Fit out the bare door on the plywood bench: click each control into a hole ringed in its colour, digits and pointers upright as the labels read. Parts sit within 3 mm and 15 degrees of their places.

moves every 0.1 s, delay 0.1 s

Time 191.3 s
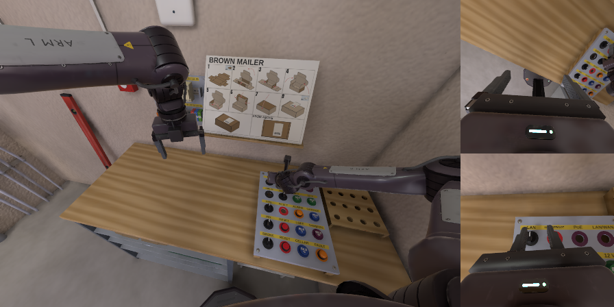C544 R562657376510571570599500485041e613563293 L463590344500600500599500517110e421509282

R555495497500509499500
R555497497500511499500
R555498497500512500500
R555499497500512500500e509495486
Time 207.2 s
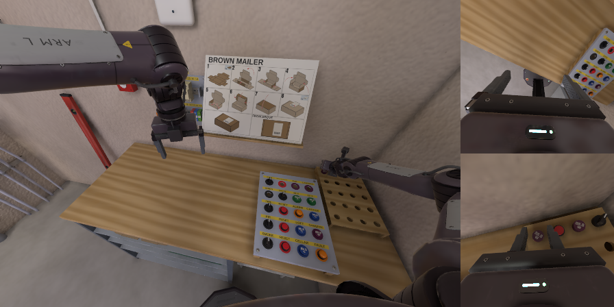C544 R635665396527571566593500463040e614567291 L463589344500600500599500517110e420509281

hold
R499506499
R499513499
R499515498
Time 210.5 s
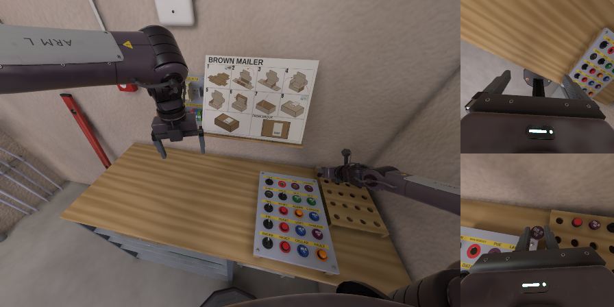C544 R614654379493570571599500510028e626560268 L463589344500600500599500517110e420509282

R478500481500484500500
R477502480500484500500
R478503480500486500500
R479505481500488500500
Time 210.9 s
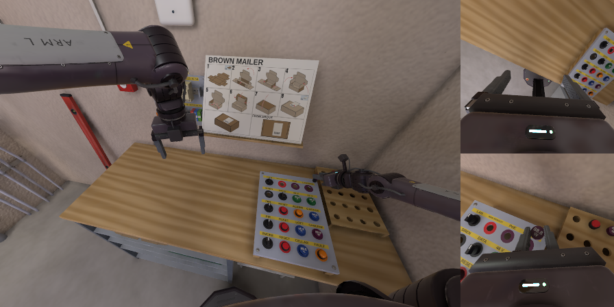C544 R605655371477570567594500533028e627560263 L463589344500600500599500517110e420509282

R483506485500491500500
R488507489500495500500
R493505494500498500500
R497503497500499500500
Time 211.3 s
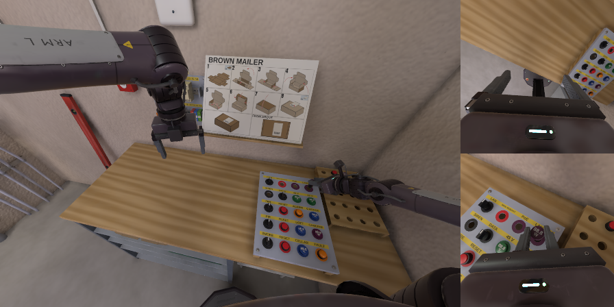C544 R599658367471570565591500541028e627560263 L463589344500600500599500517110e420509282

hold
R499500498
hold
hold
hold
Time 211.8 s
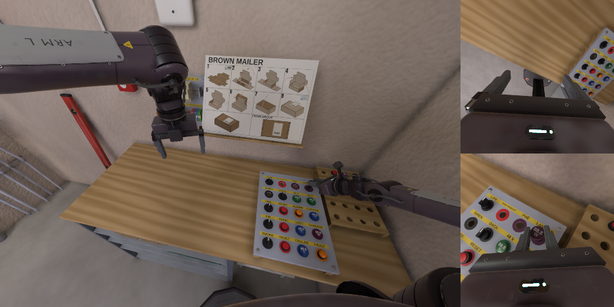C544 R599659366471571564591500542028e627560263 L463589344500600500599500517110e420509282

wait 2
R500502499
R500506499
R499509499
R499510499
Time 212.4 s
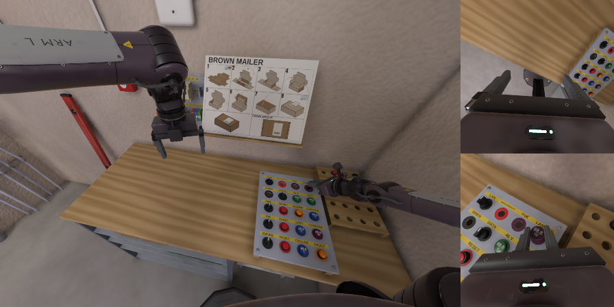C544 R599661367470571564591500542027e626561265 L463589344500600500599500517110e420509282

R500511499
R500513498
R499514498
R499514498
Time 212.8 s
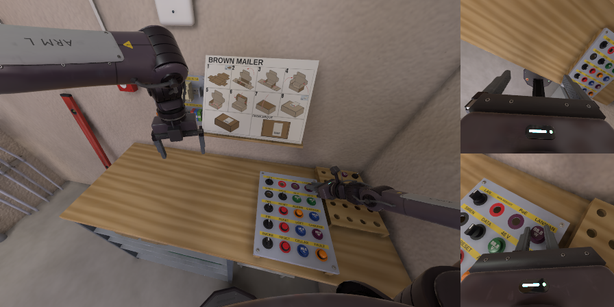C544 R599668366470571564591500542027e625562269 L463589344500600500599500517110e420509282

R499513499
R499516498
R500517498
hold
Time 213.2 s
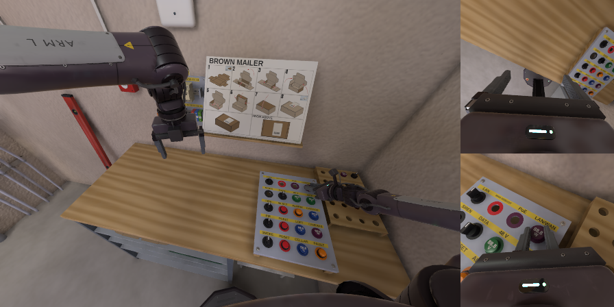C544 R600669369470568567591499542027e625564274 L463589345500600500599500517110e421510285

hold
hold
R499509499
R499502499
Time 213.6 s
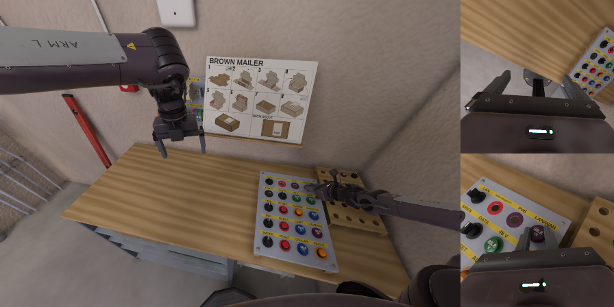C544 R600669369470568567591499542027e625564274 L463590345500600500599500517110e422510285

R499499499
R499496499
hold
hold
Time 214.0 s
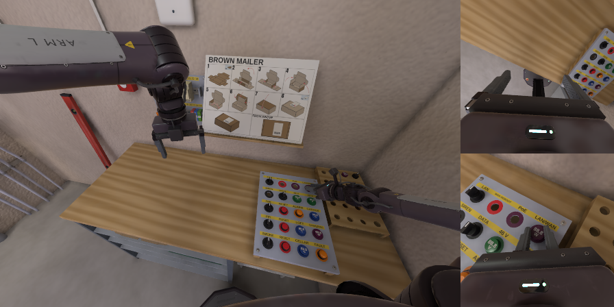C544 R599668366471571564591500542027e625562269 L463589344500600500599500517110e420509282

hold
hold
R499498498500500500500
hold
hold
hold
R499498498
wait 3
R499498498500500500514
hold
hold
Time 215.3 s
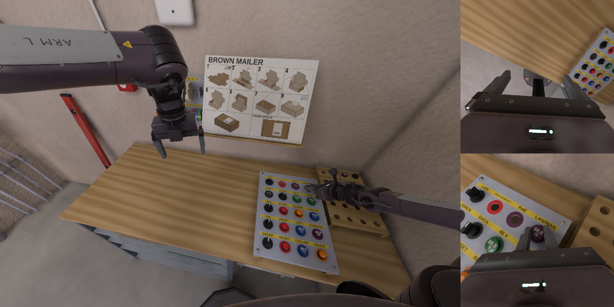C544 R599669366471571564591500542027e625562269 L463589344500600500599500517110e420509281

hold
hold
hold
hold
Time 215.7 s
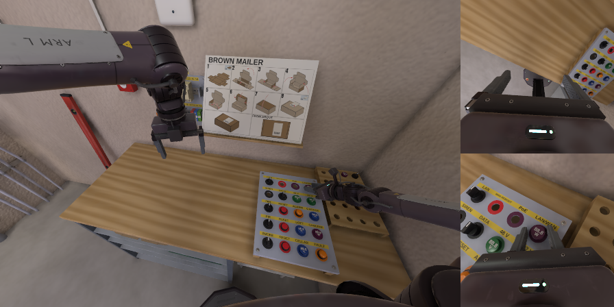C544 R599668366471571564591500542041e625562270 L463589344500600500599500517110e420509282

R500496500
R500488500
R499483499
R499483498
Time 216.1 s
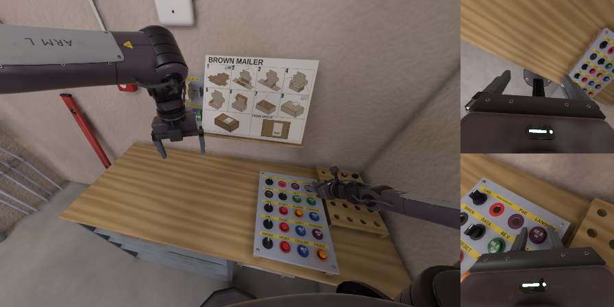C544 R599665366471571564591500542041e626562268 L463589344500600500599500517110e420509282

R503483505500501500500
R509483514500503500500
R518486526500506500500
R526491534500509500500
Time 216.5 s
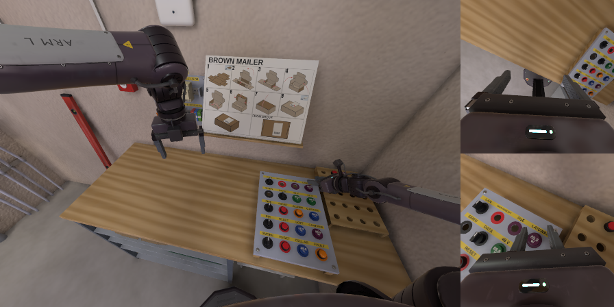C544 R604658373474571565593500537041e626561268 L463589344500600500599500517110e420509282

R530494534500513500500
R530497528500516500500
R528498520501517500500
R527499513501517500500
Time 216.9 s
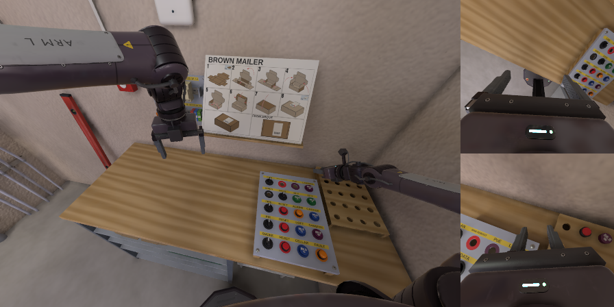C544 R617657386489571570599500516041e623562274 L463589344500600500599500517110e420509281

R525500508500517500500
R523501506500517499500
R524501504500517499500
R523502502500517500500
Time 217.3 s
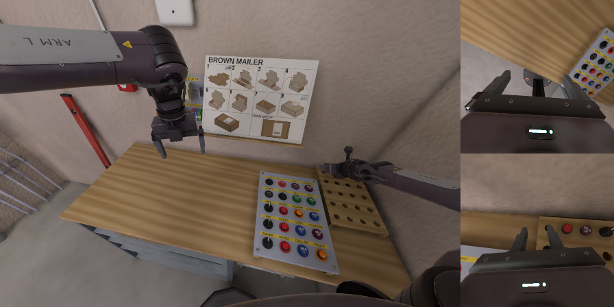C544 R629658390507571570599500490041e622564278 L463589344500600500599500517110e420509282

R524503501501517500500
R525504501500517499500e492503514
R526505502500516499500e490505518
R526505505500514500500e488508519
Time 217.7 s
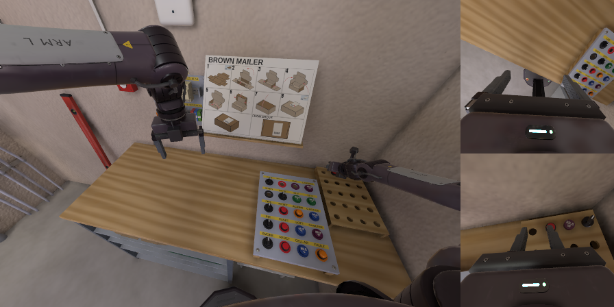C544 R640660391525571566594500465041e619565283 L463589344500600500599500517110e420509282

R522508505500510500500e487510519
R515508505500506500500
R508506503500503500500
R503504500
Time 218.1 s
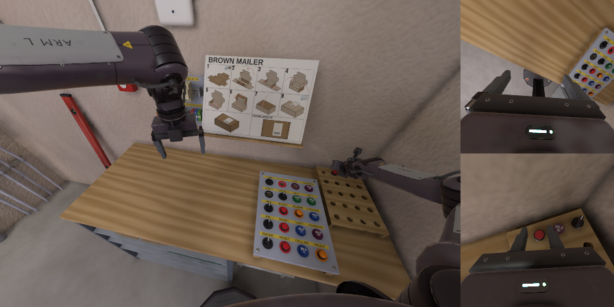C544 R648664393532571563589500455041e615569288 L463590344500600500599500517110e420509281

R500501498
hold
hold
hold
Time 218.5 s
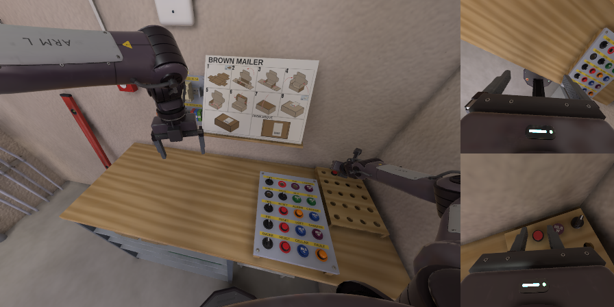C544 R648665393532571563589500455041e615569289 L463589344500600500599500517110e420509282

R499506499
R499513499
R499515498
R499513499
